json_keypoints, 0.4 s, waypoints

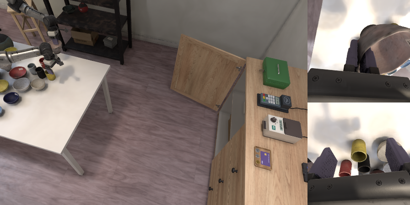R 475 44 913, 0 0 -100, 0 -100 0, 94. L 326 292 913, 12 -27 -96, 35 -89 29, 9. Base. Camera 1446 -772 2057, -13 56 -82, 95 31 6
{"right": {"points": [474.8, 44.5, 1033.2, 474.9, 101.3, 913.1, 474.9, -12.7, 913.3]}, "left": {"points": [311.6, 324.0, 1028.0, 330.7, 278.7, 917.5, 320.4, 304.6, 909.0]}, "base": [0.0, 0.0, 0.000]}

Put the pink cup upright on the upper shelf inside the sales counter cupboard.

{"right": {"points": [475.4, 46.2, 1033.6, 475.5, 103.2, 913.6, 475.5, -10.8, 913.6]}, "left": {"points": [312.1, 326.1, 1029.2, 329.8, 284.5, 917.6, 322.6, 302.6, 911.5]}, "base": [57.5, 2.2, -0.019]}
